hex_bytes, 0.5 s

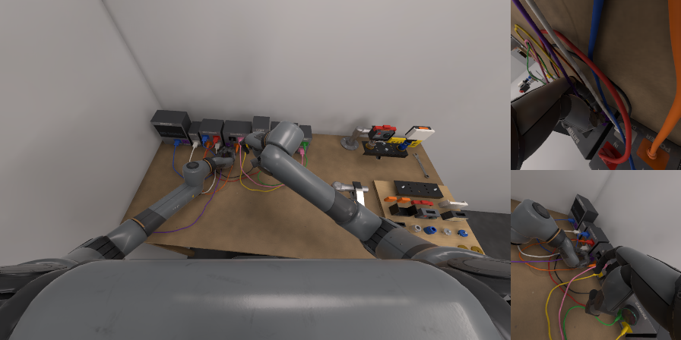R -8 505 373, -6 100 4, -57 -6 82, 19, tips 17 22 108, 26 71 109, 6 44 75, -13 40 67. L -133 628 503, 6 12 99, -88 -47 11, 0, tips 20 -37 124, 24 -54 120, 6 -49 119, -12 -33 68. Base. Head 0 58. Camera 1484, 0 85 53, 100 0 0

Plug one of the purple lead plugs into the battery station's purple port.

800800800800800800CCA8008008008008008008008008008008008008037CC83E800800800FFF7F187D84E800800800800800800800800800800800800800800
